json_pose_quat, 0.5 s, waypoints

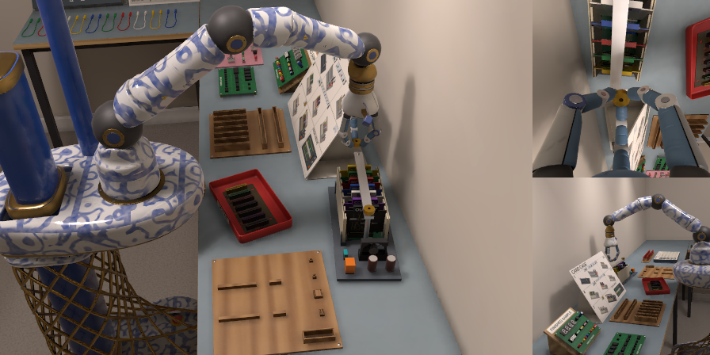R 626 76 184, 0 0 -100, -86 52 0, 20, tips 0 -18 146, 16 9 146, -15 9 146. Base. Camera 321 -1063 1003, 5 78 -63, 100 -9 -3
{"arm": {"position": [0.626, 0.076, 0.184], "rotation": [0.003, 0.491, -0.871, 0.000], "gripper": 0.020, "thumb": [0.000, -0.018, 0.146], "index": [0.016, 0.009, 0.146], "middle": [-0.015, 0.009, 0.146]}, "base": [0.000, 0.000, 0.000]}

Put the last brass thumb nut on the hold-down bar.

{"arm": {"position": [0.638, 0.092, 0.161], "rotation": [0.001, 0.577, -0.817, -0.001], "gripper": 0.005, "thumb": [0.000, -0.010, 0.142], "index": [0.008, 0.002, 0.141], "middle": [-0.008, 0.004, 0.141]}}
